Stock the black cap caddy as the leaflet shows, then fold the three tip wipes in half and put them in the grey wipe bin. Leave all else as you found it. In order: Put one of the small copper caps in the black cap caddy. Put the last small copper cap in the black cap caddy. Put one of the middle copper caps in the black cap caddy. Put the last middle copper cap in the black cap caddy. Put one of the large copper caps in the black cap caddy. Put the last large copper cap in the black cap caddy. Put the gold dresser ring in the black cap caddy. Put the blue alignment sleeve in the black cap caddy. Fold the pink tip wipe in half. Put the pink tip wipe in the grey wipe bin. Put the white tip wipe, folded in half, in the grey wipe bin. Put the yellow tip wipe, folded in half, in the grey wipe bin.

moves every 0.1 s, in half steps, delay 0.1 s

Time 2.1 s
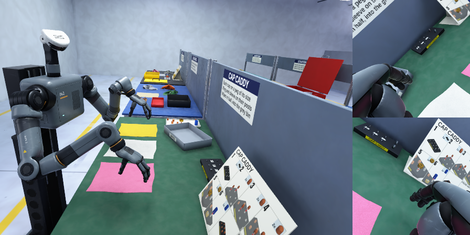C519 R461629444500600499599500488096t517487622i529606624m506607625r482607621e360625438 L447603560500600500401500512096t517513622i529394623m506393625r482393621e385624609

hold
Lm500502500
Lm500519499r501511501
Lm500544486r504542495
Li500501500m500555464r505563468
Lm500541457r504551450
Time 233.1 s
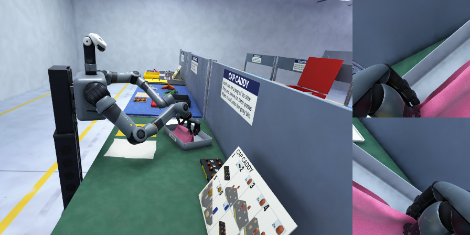C519 R535638586500600500592500539001t518540622i524557624m506558624r487553621e451617516 L516638631500600500408500460000t518462622i524446625m506446623r486457557e419562667

hold
hold
hold
hold
R501502501 L501502501
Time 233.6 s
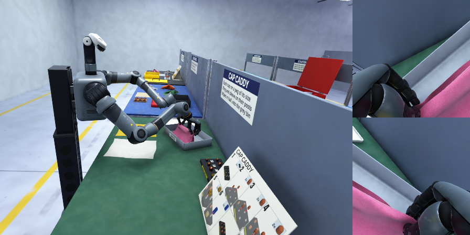C519 R536638586500600500592500539001t518540622i524557624m506558624r487553621e452617517 L517638631500600500408500461000t518462622i524446625m506446623r486457557e419562667

R503504503 L503504503
R507506504 L506510503
R511512506 L510514504
R513516507 L513516507
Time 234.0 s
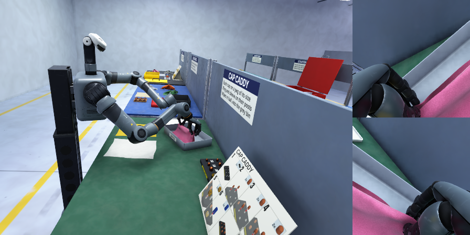C519 R537640587500600500592500539001t518540622i524557624m506558624r487553621e452616517 L518640632500600500408500461000t518462622i524446625m506446623r486457557e419563666

R513518507 L513518507
R511520506 L511522506
R511520506 L511522506
R511520506 L511520506
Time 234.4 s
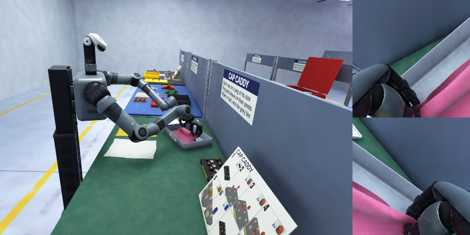C519 R540644588500600500592500539001t518540622i524557624m506558624r487553621e453616519 L521644633500600500408500461000t518462622i524446625m506446623r486457557e421566664

R511522506 L510522504
R509524506 L509524506
R507522504 L507522504
R506520503 L506520503
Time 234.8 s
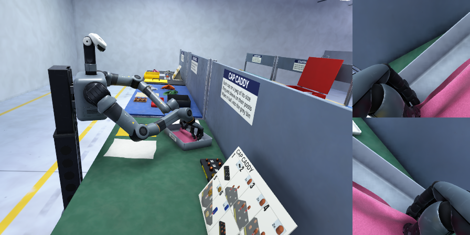C519 R542649590500600500592500539001t518540622i524557624m506558624r487553621e453615521 L523649634500600500408500461000t518462622i524446625m506446623r486457557e422569662

R504518501 L504518504
R503512500 L503512503
R501506501 L503506500
L500502500
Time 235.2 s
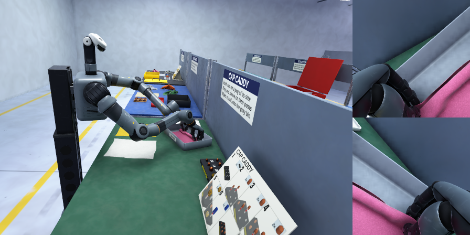C519 R543652590500600500592500539001t518540622i524557624m506558624r487553621e453615522 L524652635500600500408500461000t518462622i524446625m506446623r486457557e423572660

Le500494500
hold
hold
hold
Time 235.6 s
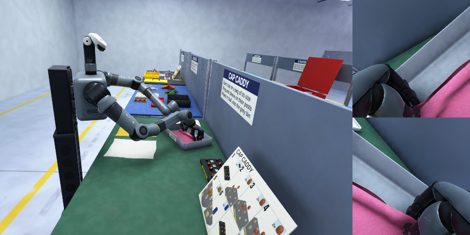C519 R543652590500600500592500539001t518540622i524557624m506558624r487553621e453615522 L524653635500600500408500461000t518462622i524446625m506446623r486457557e423571660

hold
R500500500 L501500501500502500500
R503500500 L506500503
R506500503500502500500 L510500504500502500500
R509500506500504500500 L514500506500504500500
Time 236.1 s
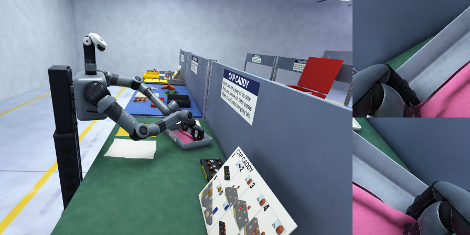C519 R543653590500600500592500539001t518540622i524557624m506558624r487553621e453614522 L525653635500600500408500462000t518462622i524446625m506446623r486457557e423571660

R509500506500504500500 L516498507500504500500
R510500504 L514498506500504500500
R506500503500502500500 L510500504
R503500503 L506500503
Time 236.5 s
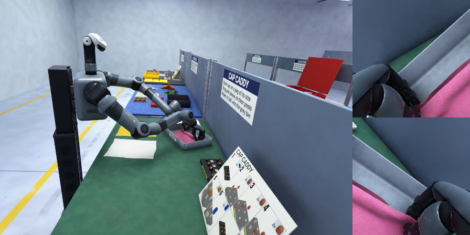C519 R546653591500600500593500536001t518540622i524557624m506558624r487553621e454613524 L528653636500600500407500464000t518462622i524446625m506446623r486457557e424572658

R501498501 L501500501
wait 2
L500500500
Rt501513495
Rt501507498i500495498m500499499r500504501 Lt500491497i500505498m500501499r500501502
Rt500494501i500505500m500506500r499511501 Lt499504500i501493500m500492501r500501505
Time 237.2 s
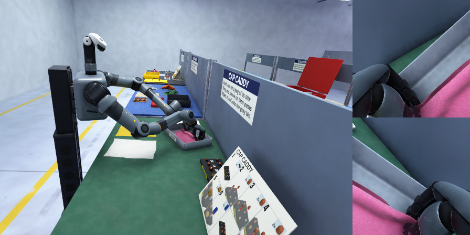C519 R546653591500600500593500536001t518540622i524557624m506558624r487553621e454613525 L529653637500600500407500464000t518462622i524446625m506446623r486457557e425572658

Rt499486502i501511500m500510501r499516500 Lt499512501i502483501m500486502r500502509
Rt499484502i501512500m500510501r499512499 Lt499515501i502483500m500486501r500502507
Rm500506500 Lt500511501i501491500m500492501r500501505
Rt500495500m500502500 Lm500497500
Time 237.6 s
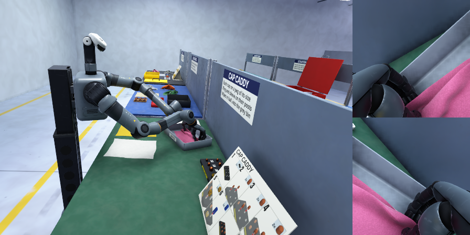C519 R546653591500600500593500536021t517529623i525566624m506567625r486567621e454613525 L529653637500600500407500464022t517471623i525433625m506434625r487460565e425572658

Rt500499500i500501500 Lt500501500
Lm500499500
hold
hold
Lm500498500
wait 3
R500496500 L500496500
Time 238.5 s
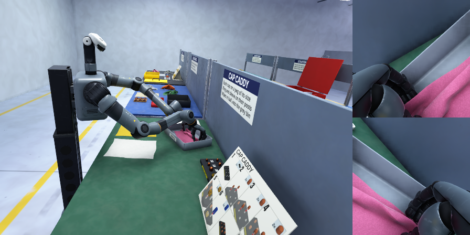C519 R546653591500600500593500536029t517524623i526569624m506569625r485569621e454613525 L529653637500600500407500464029t517476623i526431625m506431624r487460567e425572658

R500490500 L500490500
R499480499 L499480499
R496472499 L497472497m500501500
R496466499501502501500 L496464499
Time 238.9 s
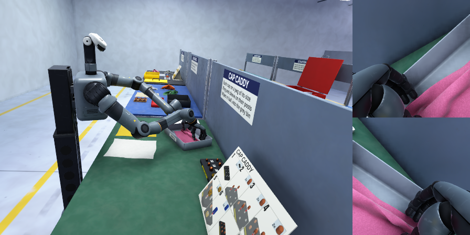C519 R546650591500600500593500536029t517524623i526569624m506569625r485569621e455612525 L528650637500600500407500464029t517476623i526431625m506430625r487460567e424571658

R496460499 L494460497e499468510
R494458497500500500500 L494458497e499470510
R493460496 L493460496500502503500e496478510
R491460494 L490462496e492476511
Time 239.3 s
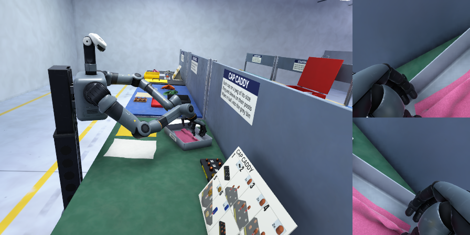C519 R544641591500600501594500535029t517524623i526569624m506569625r485569621e456612524 L527641636500600500407500464029t517476623i526431625m506431624r487460567e423565661

R490460493 L490460493500500500500e496474510
R487462493 L487462493
R484464493 L486462492
R482466490 L482464493
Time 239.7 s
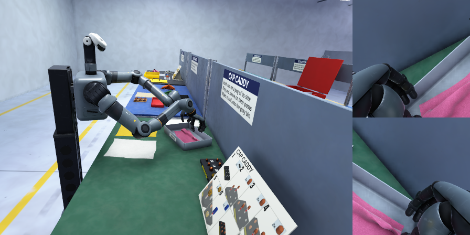C519 R542632589500600501594500535029t517524623i526569624m506569625r485569621e456611522 L525633635500600500406500465029t517476623i526431625m506431624r487460567e422560663

R482464490 L482464490
R483468492 L483470492
R484474493 L486474492
R489484494 L489482494
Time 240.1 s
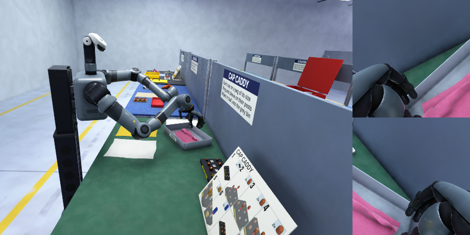C519 R538625587500600501594500535029t517524623i526569624m506569625r485569621e456612521 L521625633500600500406500465029t517476623i526431625m506431624r487460567e419556666

R493490496 L493490496
L497496500
R500498500
hold
hold
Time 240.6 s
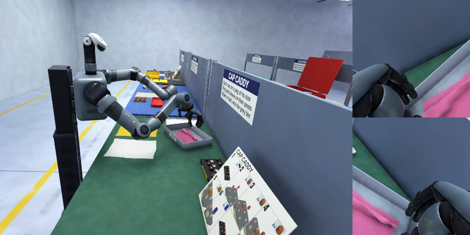C519 R537623587500600500594500535029t517524623i526569624m506569625r485569621e456612520 L520623632500600500406500465029t517476623i526431625m506431624r487460567e418554667

B499500499
B493500490
B482500474
R496496496 L497496494 B470501455
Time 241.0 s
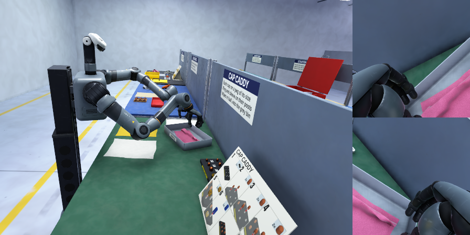C519 R536624584499600500594501534029t517524623i526569624m506569625r485569621e454612519 L519624630499600500406499466029t517476623i526431625m506431624r487460567e418554666

R493494490 B461502442
R491494489 L491492489 B456503436
R494496494 L496494496 B457503439
L500500503 B463502447
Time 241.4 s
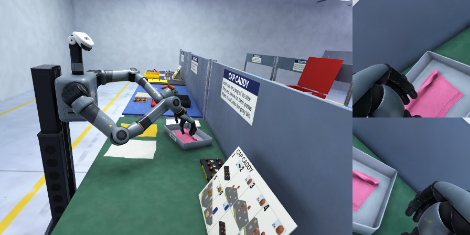C519 R520623547500600501599500517029t517524623i526569624m506569625r485569621e432612500 L512623595500600500401500483029t517476623i526431625m506431624r487460567e419555652

B472501462
R506504508 B483501479
L503504506
R506504506 L503504506
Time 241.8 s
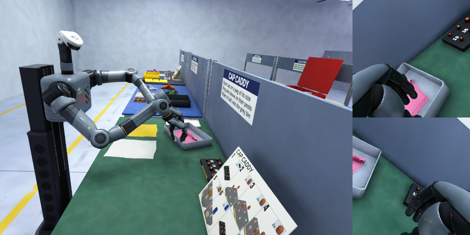C519 R507623528500600501600500507029t517524623i526569624m506569625r485569621e411612488 L504623576500600501400500494029t517476623i526431625m506431624r487460567e418555640

hold
hold
hold
hold
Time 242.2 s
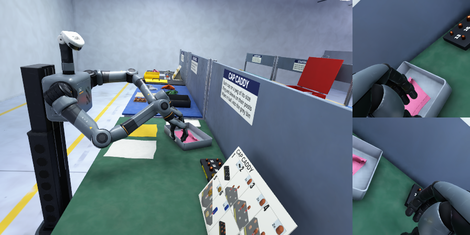C519 R509623530500600500600500507029t517524623i526569624m506569625r485569621e412612489 L505623578500600500400500493029t517476623i526431625m506431624r487460567e418555641

hold
hold
hold
Rt500497501i500504502m500501501
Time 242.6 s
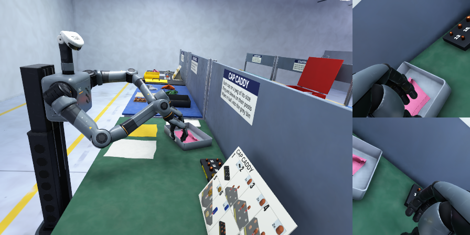C519 R509623529500600500600500507029t517524623i526569624m506569625r485569621e412612489 L505623578500600500400500493029t517476623i526431625m506431624r487460567e418555641

Rt500486502i501513503m500510502r501492497
Rt500475501i502526501m500523502r502478480
Rt500470498i503527498m500527501r502472460
Rt500476496i502523496m500526498r501482455
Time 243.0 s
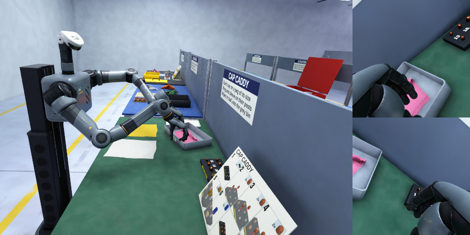C519 R508623529500600501600500507065t517506625i527589627m506585627r487552608e412612489 L505623578500600500400500493029t517476623i526431625m506431624r487460567e418555641

Rm500517497r500494469
Rr500499488
Rr500500495
R500500503t500499500 L499500501
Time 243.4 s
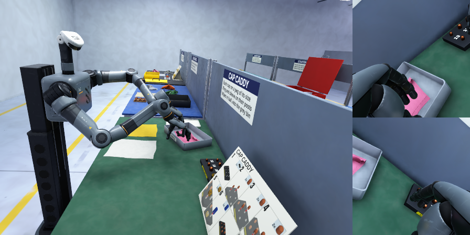C519 R508623529500600501600500507096t517488622i529606623m506607625r487539569e412612489 L505623578500600500400500493029t517476623i526431625m506431624r487460567e418555641

hold
Rt500509502i500498501m500497500 Lt500502500i500498500m500498500
R492498500t500510502i499492501m500492500 L493500501t500508500i501492500m500492500
R482498499t500507502i499494502m500499501 L483500503t500513500i501487500m500487500
